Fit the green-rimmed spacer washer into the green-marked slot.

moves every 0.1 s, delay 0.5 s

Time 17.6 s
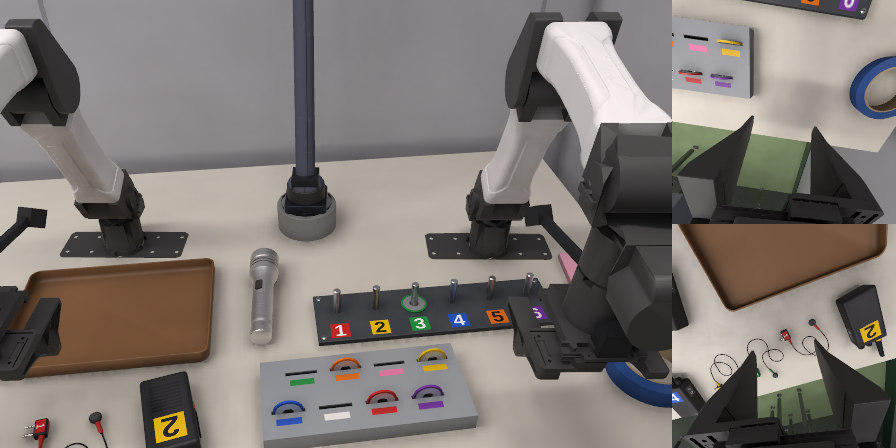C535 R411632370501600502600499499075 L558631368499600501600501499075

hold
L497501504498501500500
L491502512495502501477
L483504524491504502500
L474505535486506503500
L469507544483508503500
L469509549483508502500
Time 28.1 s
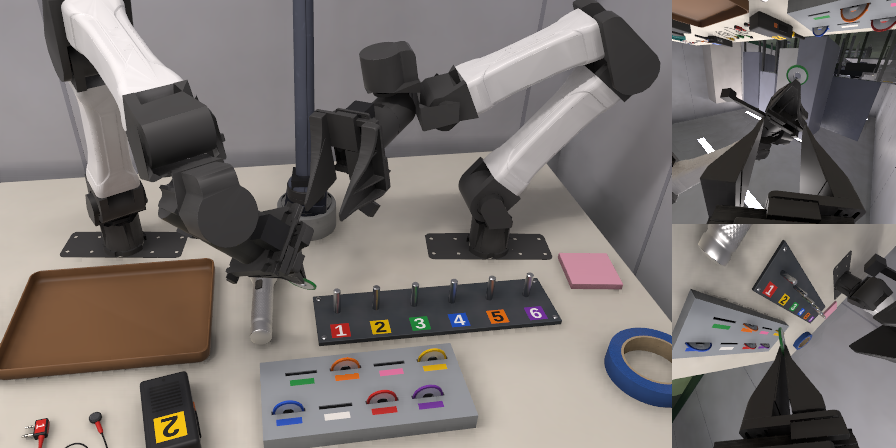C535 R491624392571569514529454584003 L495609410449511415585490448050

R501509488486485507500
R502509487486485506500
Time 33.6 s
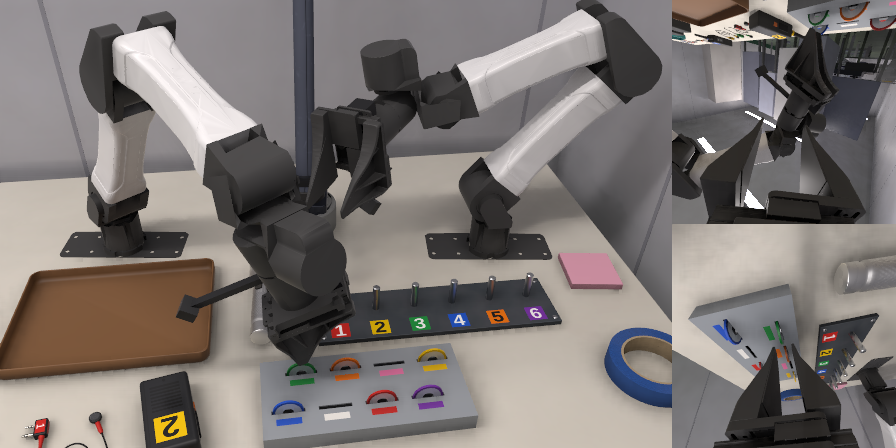C535 R490642380540591505488500599021 L495609410449511415585490448050

R499490500
hold
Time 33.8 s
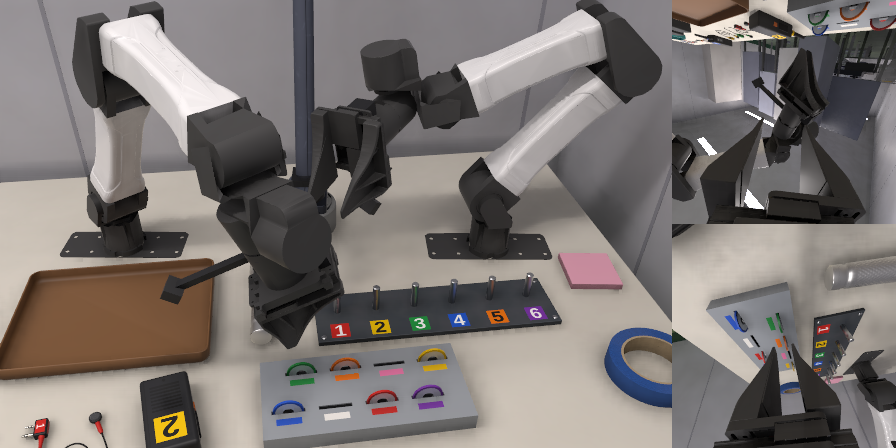C535 R486634380540591505488500599021 L495609410449511415585490448050

hold
hold
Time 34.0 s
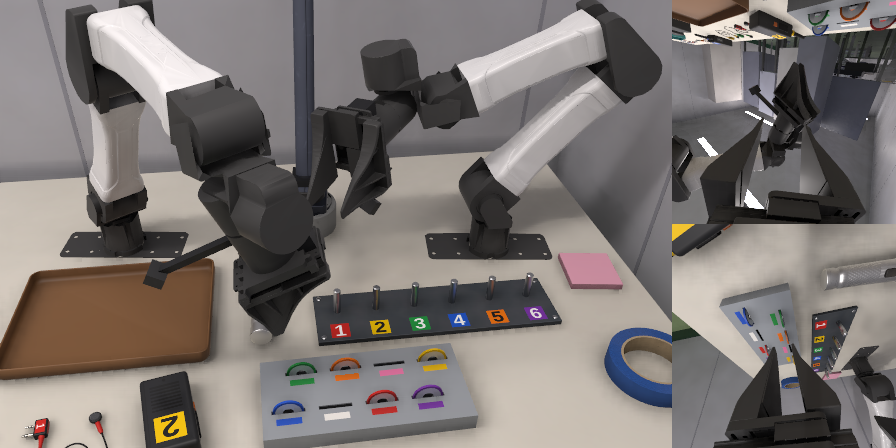C535 R483630379541591504488501599021 L495609410449511415585490448050

hold
hold
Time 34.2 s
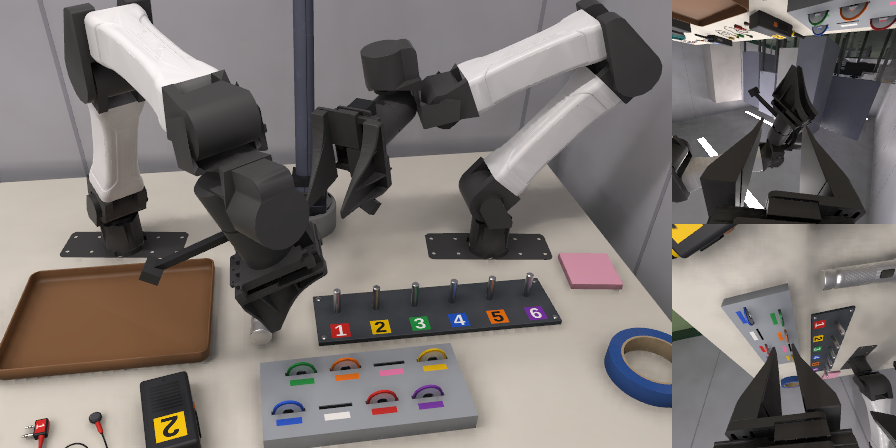C535 R483629379540591504488501599021 L495609410449511415585490448050

hold
hold
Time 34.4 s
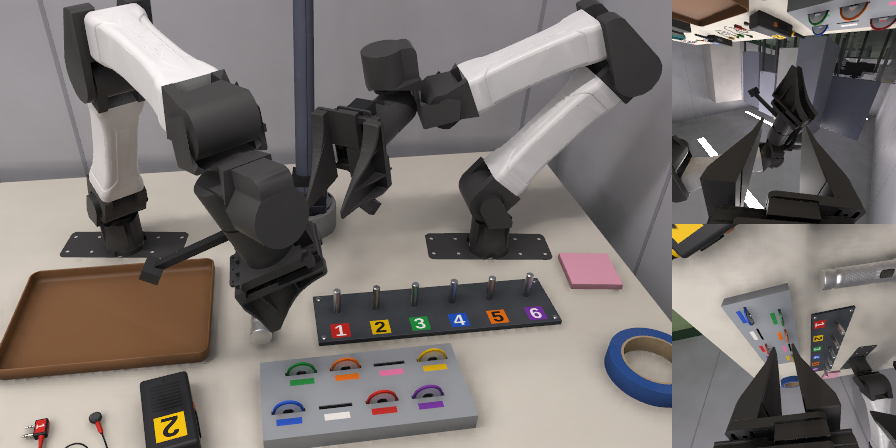C535 R483629379541591504488501599021 L495609410449511415585490448050

hold
hold
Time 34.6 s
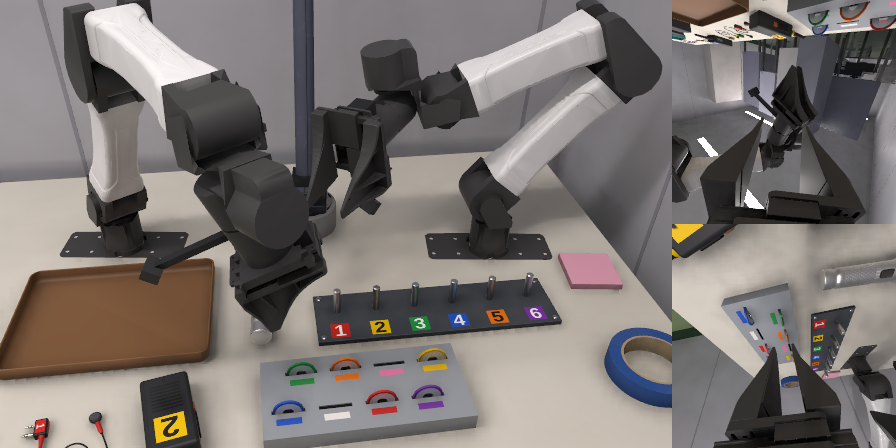C535 R483629379541591504488501599021 L495609410449511415585490448050

hold
hold
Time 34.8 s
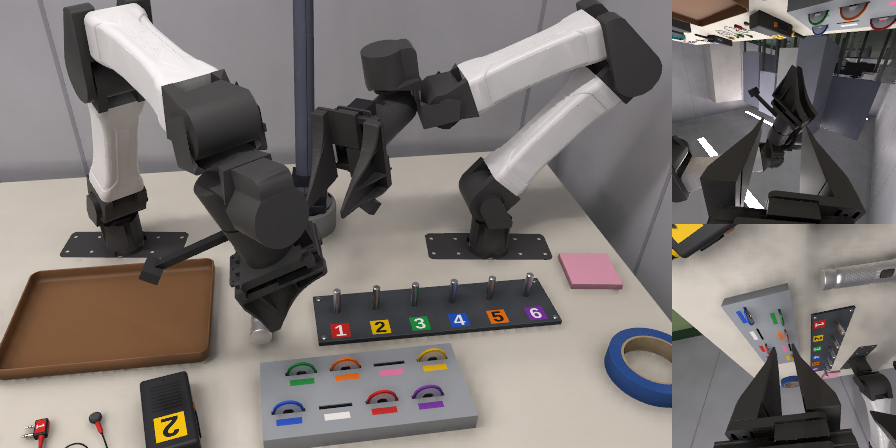C535 R483629379541591504488501599021 L495609410449511415585490448050

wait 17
L501496500
done
